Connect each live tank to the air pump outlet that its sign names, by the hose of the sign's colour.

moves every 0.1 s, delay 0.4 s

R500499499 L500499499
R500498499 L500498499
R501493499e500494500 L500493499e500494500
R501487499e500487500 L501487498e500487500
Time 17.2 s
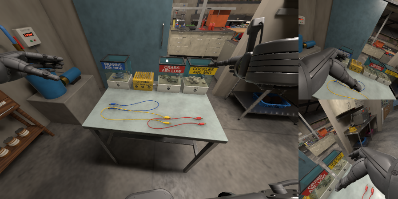C543 R565539334473547584596510526080t513490603i518589604m503590605r489590602l476588586e609506242 L435532312579545542543507410080t513510603i518411604m503411605r489410602l476412586e370564232

R501479499e500480500 L501479498e500479500
R500473498e500476499 L501473499e500474502
R500470498e499474499 L500470499e500472503
R500470499e499474499 L500470499e500472502
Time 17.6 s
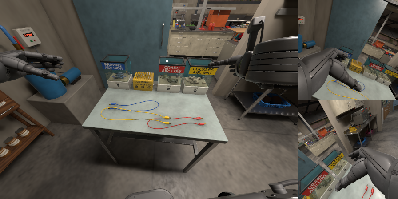C544 R565539334473547584596510526080t513490603i518589604m503590605r489590602l476588586e609506242 L435532312579545542543507410080t513510603i518411604m503411605r489410602l476412586e370564232

R501474499e500475500 L500473499e500475501
R501475499e500475500 L501475499e500475500
R501475499e500475500 L501475499e500475500
R500475499e500475501 L501475499e500476500
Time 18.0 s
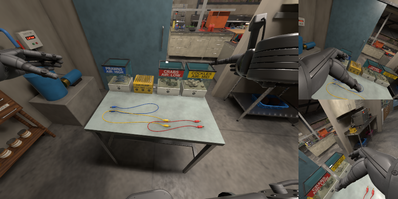C543 R565538334473547584596510526080t513490603i518589604m503590605r489590602l476588586e609505242 L435530312579545542543507410080t513510603i518411604m503411605r489410602l476412586e370563232

R500475499e500475501 L500475499e500476500
R500475498e500475501 L500475499e500476500
R501475498e500475500 L500475499e500475500
R501474498e500475500 L501474498e500474500
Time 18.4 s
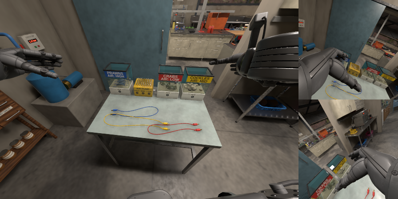C543 R565538334473547584596510526080t513490603i518589604m503590605r489590602l476588586e609505242 L435530312579545542543507410080t513510603i518411604m503411605r489410602l476412586e370563232

R501474499e500474500 L501473498e500474500
R500474499e500474501 L501473498e500474500
R500475499e500474501 L500474499e500475500
R500476499e500475501 L500477499e500477499
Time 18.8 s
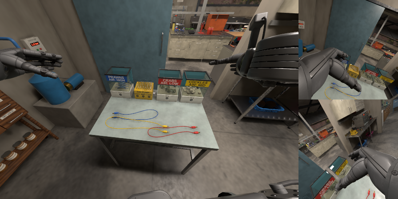C543 R565538334473547584596510526080t513490603i518589604m503590605r489590602l476588586e609505242 L435530312579545542543507410080t513510603i518411604m503411605r489410602l476412586e370563232

R501481499e501476502 L500481499e500480498
R501487499e501483502 L501487499e500486498
hold
hold
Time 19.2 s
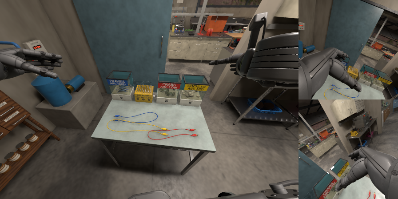C543 R565538334473547584596510526080t513490603i518589604m503590605r489590602l476588586e609505242 L435530312579545542543507410080t513510603i518411604m503411605r489410602l476412586e370563232

hold
L500499498
R500499498 B502495497
B505485492
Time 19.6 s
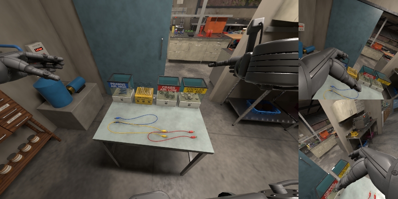C543 R565540334473547584596510526080t513490603i518589604m503590605r489590602l476588586e609506242 L435532312579545542543507410080t513510603i518411604m503411605r489410602l476412586e370564232

B509474487
B513463482
B517454476
B519446472
B520441470
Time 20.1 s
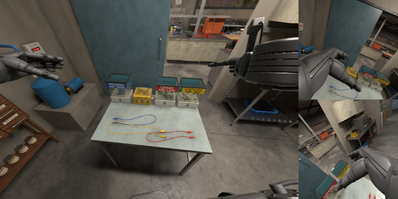C543 R566539334473547584596509526080t513490603i518589604m503590605r489590602l476588586e612506244 L436532312579544542543507410080t513510603i518411604m503411605r489410602l476412586e372564233

B521438469
B521438469
B520440469
B519444471
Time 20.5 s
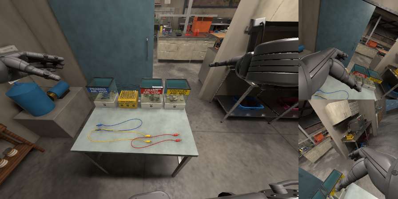C544 R565540334473547584596510526080t513490603i518589604m503590605r489590602l476588586e610506242 L436532312579545542543507410080t513510603i518411604m503411605r489410602l476412586e370564231

B517450474
B514458479
B511468483
B508479489
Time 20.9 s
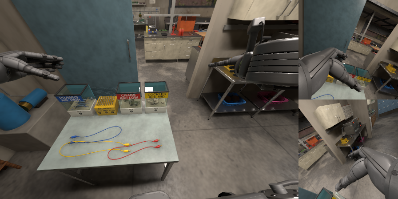C544 R565540333473547584596510526080t513490603i518589604m503590605r489590602l476588586e609506242 L435532311579545542543507410080t513510603i518411604m503411605r489410602l476412586e369564231

B504491495
hold
hold
hold
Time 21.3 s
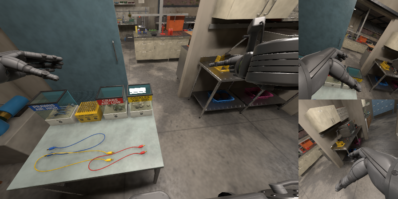C544 R564540333472546584596511526080t513490603i518589604m503590605r489590602l476588586e607505241 L435531311579545542543508410080t513510603i518411604m503411605r489410602l476412586e368564230

hold
hold
hold
hold
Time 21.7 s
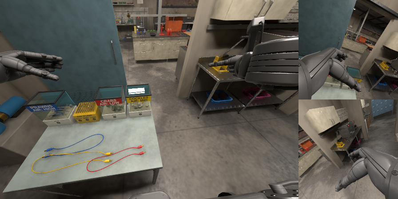C543 R565539334473547584596510526080t513490603i518589604m503590605r489590602l476588586e610506243 L436532312579545542543507410080t513510603i518411604m503411605r489410602l476412586e371564232

hold
hold
hold
hold
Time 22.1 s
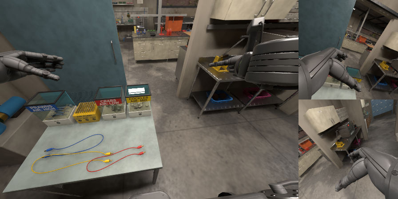C544 R565540334473547584596510526080t513490603i518589604m503590605r489590602l476588586e609506242 L435532312579545542543507410080t513510603i518411604m503411605r489410602l476412586e369564231

hold
hold
Li499500500m500511500r500504501
Li497500500m500533492r500524499l501513505
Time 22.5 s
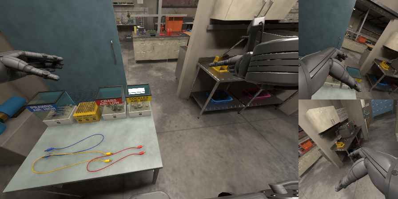C543 R565539334473547584596510526080t513490603i518589604m503590605r489590602l476588586e609506242 L435532312579545542543507410080t513510603i518411604m503411605r489410602l476412586e370564232

Li496500500m501547473r501550481l504539502
Li496500500m502538461r502549460l506552481
Lm502518468r502527457l504538461
Lr501506473l502515465
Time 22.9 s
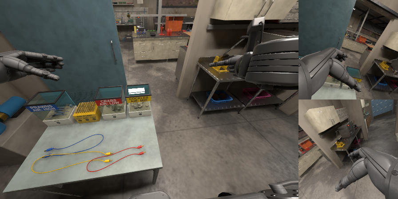C543 R565539334473547584596510526080t513490603i518589604m503590605r489590602l476588586e609506242 L435532312579545542543507410079t513510603i516411604m503426604r489419603l477416588e370564232

Ll500501484
Lm500500498
L500501502t500496501i500509501l501499498
L498506511499500502500t500490501i500514501
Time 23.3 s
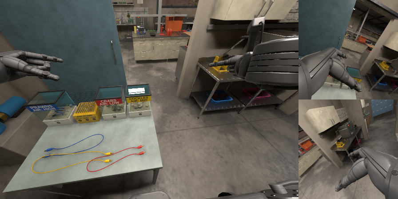C543 R565539334473547584596510526080t513490603i518589604m503590605r489590602l476588586e609506242 L435532312579545542543507410060t513511603i513411604m505463564r491466558l482468556e370564232

L497515521498501503500t500488501i500515501
L500528529497501504500t500487500i500513500l500500499
L504541531497501505500t500488500i500513500
L509551529497501506500t500488500i500512500
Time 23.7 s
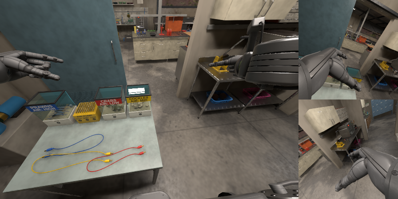C543 R565539334473547584596510526080t513490603i518589604m503590605r489590602l476588586e609506242 L435533313579545542543507410051t513506604i513420605m505463563r491466556l482467551e370564233

L512557525497501506500t500489500i500505500
L515559522498500506500t500490500i500505500
L517560518498500505500t500500499
L520561515498500505500t500501500i500501500
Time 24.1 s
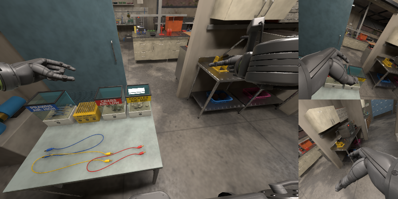C544 R565539334473547584596510526080t513490603i518589604m503590605r489590602l476588586e609506242 L436546323577551538541506409027t513490605i513437605m505463562r491466556l482467550e372570238

L522561511497501505500t500497500i500501500
L523561507497501505500t500494500i500505499m500500499r500500499
L524561503498501504500t500499500i500501500m499500500
L525561498498500504500t500499500i500501500m499500500
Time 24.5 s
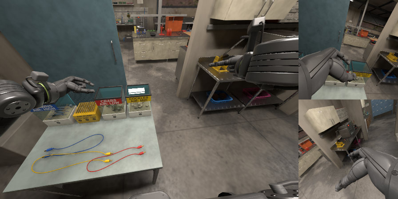C543 R565539334473547584596510526080t513490603i518589604m503590605r489590602l476588586e609506242 L441567331574557536540506409020t513485604i513441605m505463562r491466556l482467550e375580242

L527560494498500504500t500499500i500498500m500500501
L528558490498501505500
L529557486498501505500e519530493
L529556481498501505500
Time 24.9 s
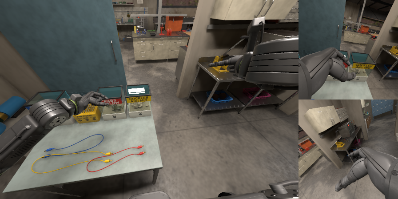C544 R565539334473547584596510526080t513490603i518589604m503590605r489590602l476588586e609506242 L450589333571562534539506408015t513481604i513443605m505463562r492466555l482467550e381591243

L529555477497501505500
L529553473497501505500
L529551470497501506500
L529549466497501507500
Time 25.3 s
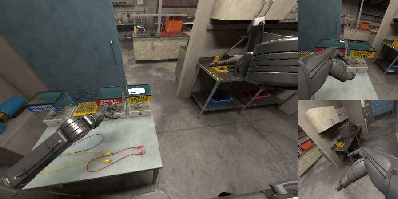C543 R565539334473547584596510526080t513490603i518589604m503590605r489590602l476588586e609506242 L459610329568567531537506407014t513480604i513442605m505463563r492466555l482467550e387602241

L529547464497501507500e522522478
L528548466497502507500
L526549472497502507500
L523553483497502507500
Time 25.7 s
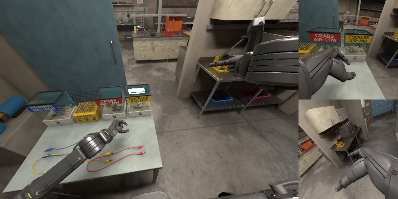C543 R565539334473547584596510526080t513490603i518589604m503590605r489590602l476588586e609506242 L469629319563572528536505407014t513480604i513442605m505463563r492466555l482467550e395612234

L520552491498501506500
L515547497498501505500e521513498
L510536498e514509500
L504520499
